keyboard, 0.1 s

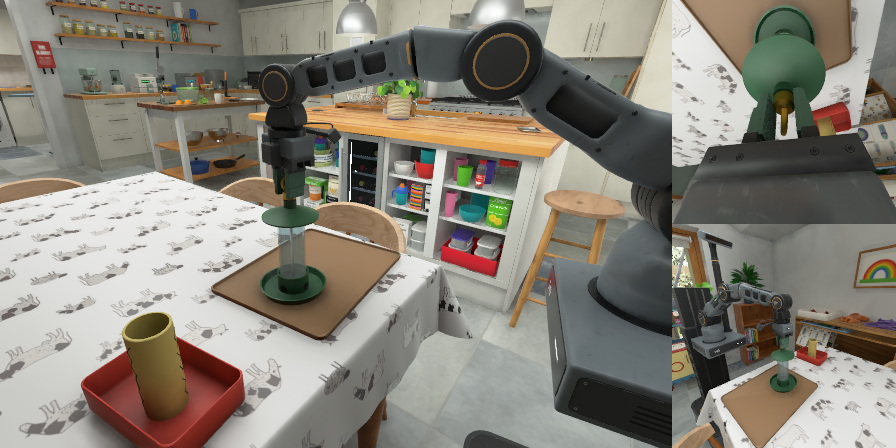R -89 211 654, 0 100 0, 69 1 -73, 25. Camera 444, 0 40 92, 100 -1 0

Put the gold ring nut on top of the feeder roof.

> e12 x25
